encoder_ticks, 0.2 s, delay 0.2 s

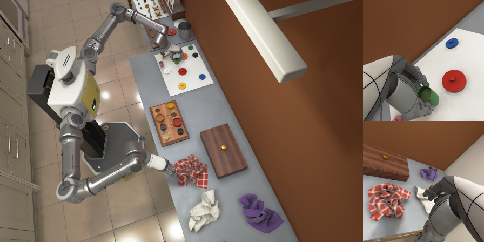R joints 46 93 -25 101 -102 78 -141, 577 -456 1117, 0 0 -100, 97 -26 0, 104, tips 9 -10 133, 25 112 135, 7 113 135, -11 113 131. L joints 65 86 -72 98 -113 51 -129, 631 429 932, 0 0 -100, -98 -21 0, 29, tips 15 -27 134, 25 -72 135, 7 -72 135, -11 -44 67. Torso joints 692. Base. Camera 723 -833 2366, -3 46 -89, 100 1 -3
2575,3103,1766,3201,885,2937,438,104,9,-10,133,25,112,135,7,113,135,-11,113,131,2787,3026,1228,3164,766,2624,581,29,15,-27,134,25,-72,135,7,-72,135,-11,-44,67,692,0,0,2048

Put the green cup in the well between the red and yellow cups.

2575,3102,1766,3200,885,2937,438,104,9,-10,133,25,112,135,7,113,135,-11,113,131,2854,2970,1233,3237,747,2715,669,13,16,-41,131,24,-64,134,7,-65,133,-11,-45,63,692,0,0,2048
